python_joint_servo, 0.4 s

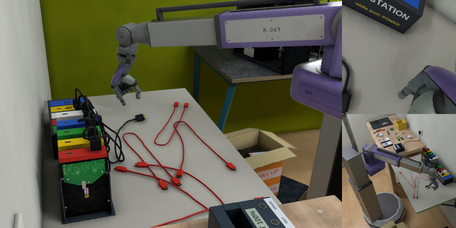R joints 64 80 209 -2 -71 -24, 345 -608 51, -44 26 -86, 64 -58 -50, 20, tips 15 26 122, 14 85 123, 6 36 87, -9 32 78, -18 32 70. Torso joints 705. Base. Camera 971 517 604, -52 -74 -43, -82 57 2
arm.servo_j([1.110, 1.391, 0.209, -0.029, -1.247, -0.427])
arm.gripper.move(0.020)
arm.move_thumb(0.015, 0.026, 0.122)
arm.move_index(0.014, 0.085, 0.123)
arm.move_middle(0.006, 0.036, 0.087)
arm.move_ring(-0.009, 0.032, 0.078)
arm.move_little(-0.018, 0.032, 0.070)
torso.move(0.705)
base.move(0.000, 0.000, 0.000)

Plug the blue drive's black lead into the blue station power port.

arm.servo_j([1.013, 1.311, 0.116, -0.374, -0.794, -0.307])
arm.gripper.move(0.013)
arm.move_thumb(0.015, 0.025, 0.122)
arm.move_index(0.015, 0.072, 0.123)
arm.move_ring(-0.009, 0.031, 0.078)
arm.move_little(-0.018, 0.033, 0.071)
